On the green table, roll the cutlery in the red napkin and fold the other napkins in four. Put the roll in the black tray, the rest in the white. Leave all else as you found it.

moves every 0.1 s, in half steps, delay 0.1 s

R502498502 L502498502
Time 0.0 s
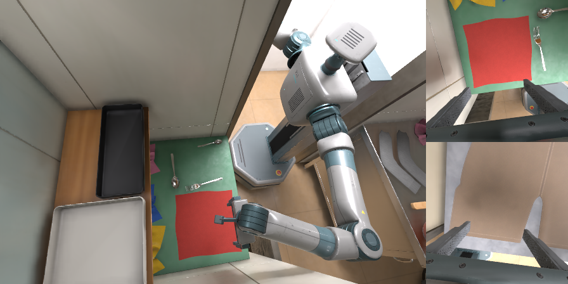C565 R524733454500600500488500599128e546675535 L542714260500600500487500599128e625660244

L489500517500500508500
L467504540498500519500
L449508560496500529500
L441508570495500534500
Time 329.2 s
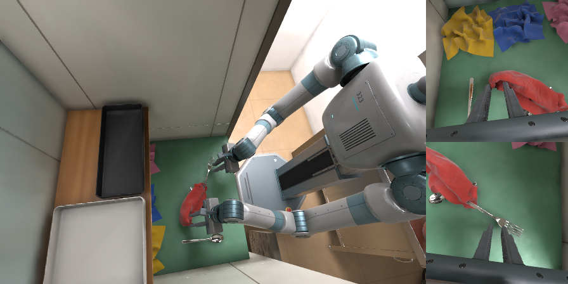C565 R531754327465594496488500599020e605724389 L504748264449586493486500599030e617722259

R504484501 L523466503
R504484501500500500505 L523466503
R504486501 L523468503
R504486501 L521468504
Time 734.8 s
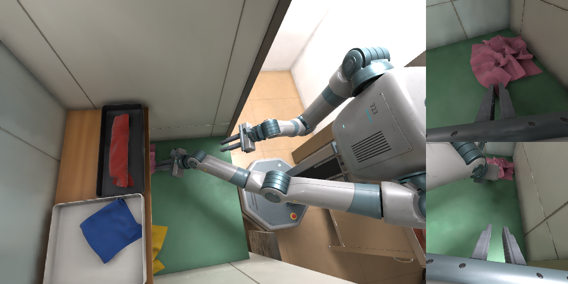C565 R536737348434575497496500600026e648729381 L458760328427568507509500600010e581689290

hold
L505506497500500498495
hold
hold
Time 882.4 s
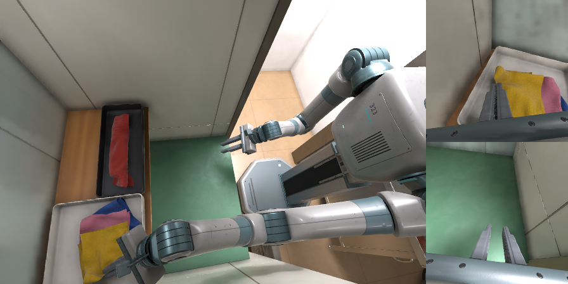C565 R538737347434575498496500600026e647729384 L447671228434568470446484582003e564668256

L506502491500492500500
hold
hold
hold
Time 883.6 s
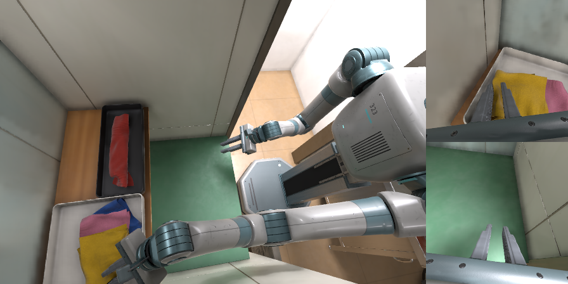C565 R538737347434575498496500600026e647729384 L448671224435568466442484580020e564668255

L502498502
L502496502
L506488499498498498500e496490493
L509476494498494498500
L511468492495492497500
L511464494495492497500
L513460501493498495500
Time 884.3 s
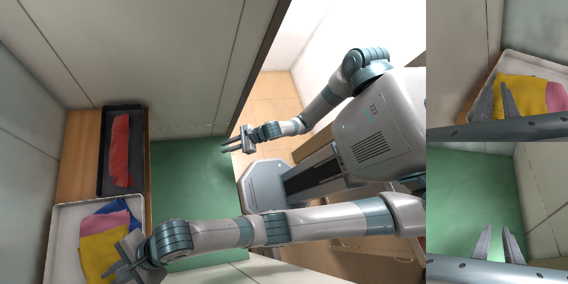C565 R538737347434575498496500600026e647729384 L448668224437568463439486578020e564666254

L512458508493502495500
L513454512492504493500
L516454517492506493500
L519456525493510495500
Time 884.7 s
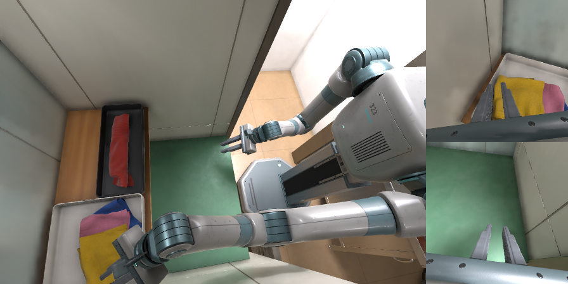C565 R538737347434575498496500600026e647729384 L450661224439569460439491579020e562662255

L523458532493516497500
L524460538495520497500
L527462539497520496500
L527464541497520496500
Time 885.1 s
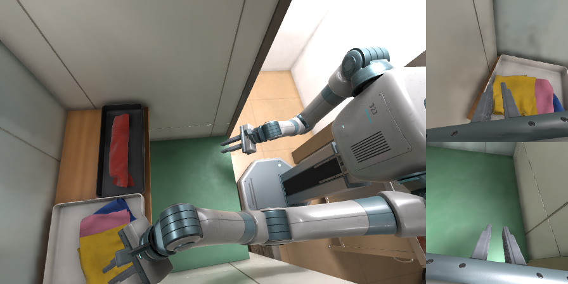C565 R538737347434575498496500600026e647729384 L454654229437569463446496584020e561661256

L527464541498520498500
L529466541496522499500
L531468540496520499500
L533474540498520498500
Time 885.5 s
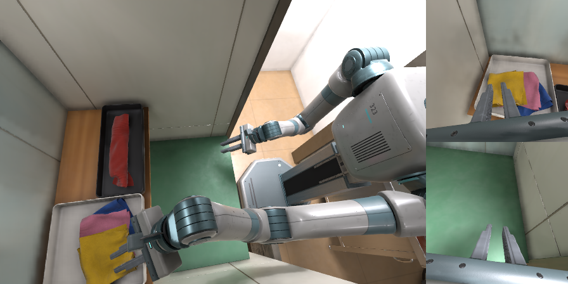C565 R538737347434575498496500600026e647729384 L458647237434569470457498590020e562662256

L535478540500518498500
L537480539500516498500
L538482537500516500500
L538484537500516500500
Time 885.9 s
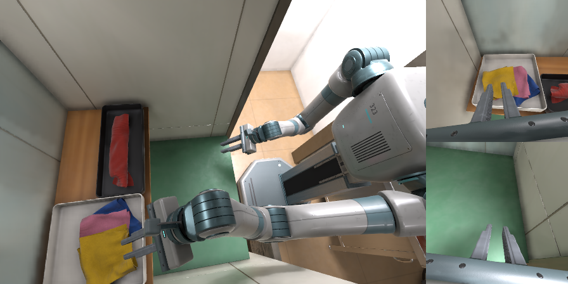C565 R538737347434575498496500600026e647729384 L464643244431569477468500595020e562664257

L538486535500516500500
L528490525
hold
hold
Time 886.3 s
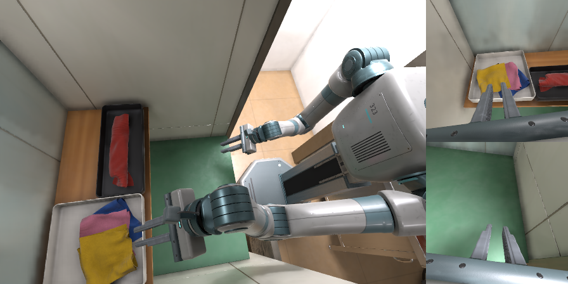C565 R538737347434575498496500600026e647729384 L470641250429569483477500597020e563666259

hold
R504490499500500502514 L525510513499502506510
R508480498501500504527 L551522528499504513520
R510472498 L570534540497506517500
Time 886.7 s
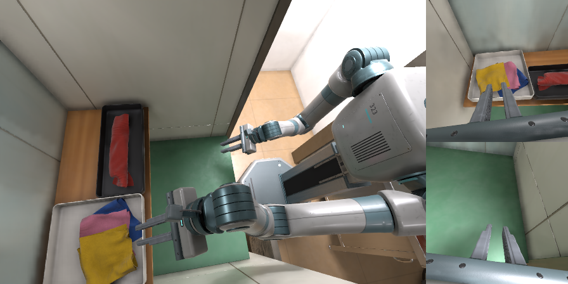C565 R538737347433575498496500600027e647729384 L471641251429568483477500597030e564667259

R509470496499500504513 L572534542495506517510
R507472496 L568538541495506517500
R507474496501500504514 L564544540497506517507
R508474498 L559552537498504511500
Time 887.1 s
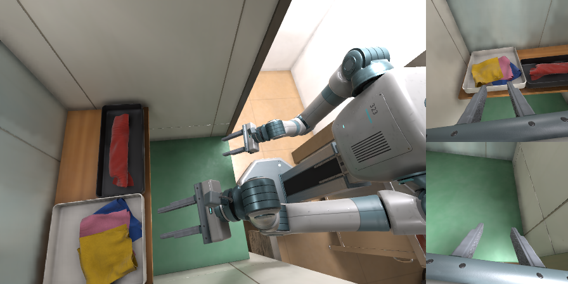C565 R539732346432573498496500600066e647729382 L484648258421560485481500598050e573684262

R510474498501500504500 L556560535499504506505
R506480499498500502500 L550566534
R504490499 L548574533500504500506
L545576531500504500500
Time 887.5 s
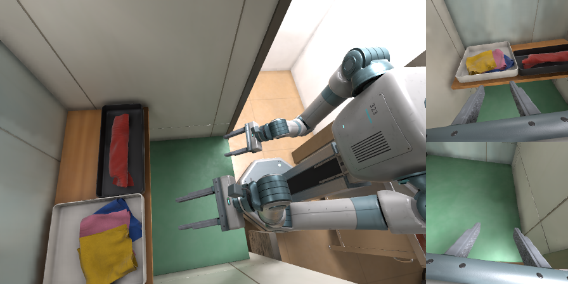C565 R540728346430572498496500600080e647729381 L494659265417555486484500599062e585698265

L545576529500504500506
L545574529
L545574531500504500506
L545574531500504502500e582552501
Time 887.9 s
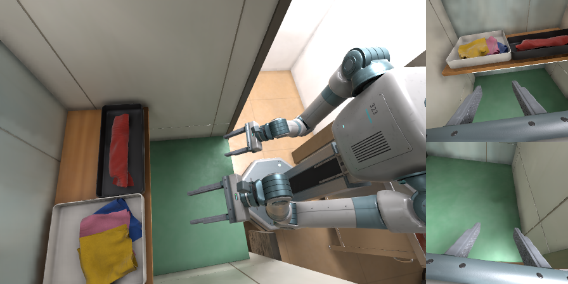C565 R540728346430572497496500600080e647729381 L501673270417555488486500599074e598709267

L543572528
L530548518
L515522511500502500500
hold
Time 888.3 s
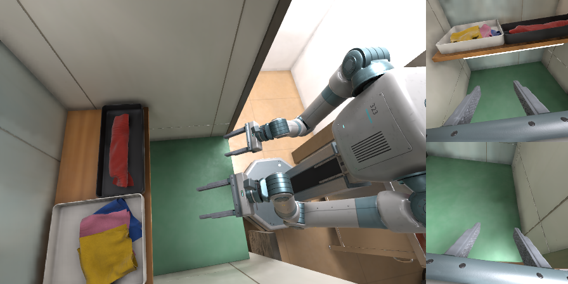C565 R540728346430572497496500600080e647729381 L509685275417554490487500599080e612718267

hold
L502498500
hold
hold
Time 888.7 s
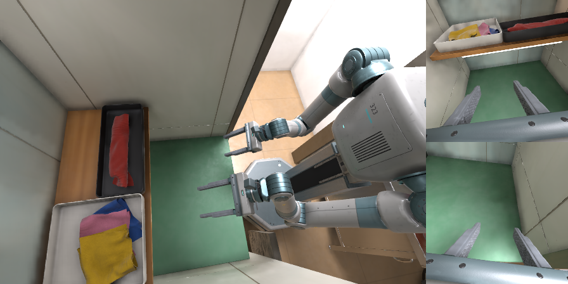C565 R540728346431572497496500600080e647729381 L509686275416554490488500599080e613718267

hold
hold
hold
hold
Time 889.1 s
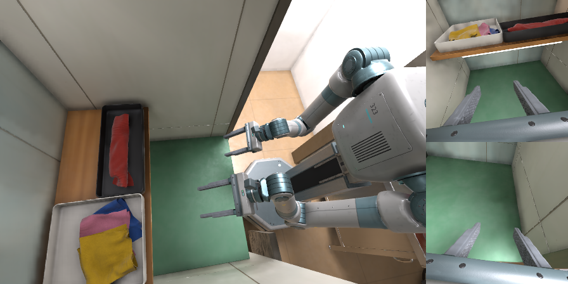C565 R540728346430572497496500600080e647729381 L509686275416554490488500599080e613718267

hold
hold
hold
hold
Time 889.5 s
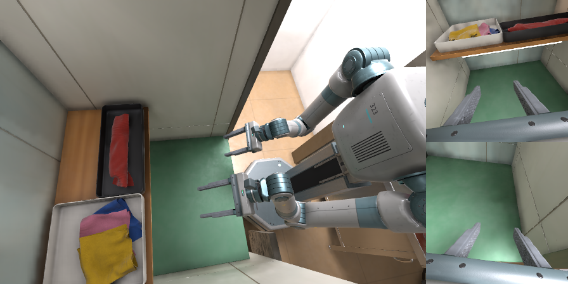C565 R540728346430572497496500600080e647729381 L509686275417554490488500599080e613718267

done
